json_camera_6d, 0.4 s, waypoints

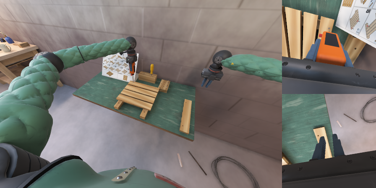R 476 -65 702, 1 70 71, 92 27 -28, 19. L -77 -230 845, 0 70 72, 38 -66 65, 42. Base. Head 11 45. Camera 647, 0 -70 -72
{"right": {"position": [0.476, -0.065, 0.702], "rotation": [0.388, -0.660, 0.643, 0.921, 0.273, -0.276], "gripper": 0.019}, "left": {"position": [-0.077, -0.230, 0.845], "rotation": [-0.926, -0.269, 0.263, 0.377, -0.664, 0.646], "gripper": 0.042}, "base": [0.000, 0.000, 0.000], "head": [0.184, 0.790]}

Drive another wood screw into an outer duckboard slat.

{"right": {"position": [0.476, -0.065, 0.702], "rotation": [0.388, -0.660, 0.644, 0.921, 0.273, -0.276], "gripper": 0.019}, "left": {"position": [-0.076, -0.218, 0.856], "rotation": [-0.919, -0.277, 0.280, 0.394, -0.661, 0.639], "gripper": 0.032}, "base": [0.000, 0.000, 0.000], "head": [0.183, 0.790]}
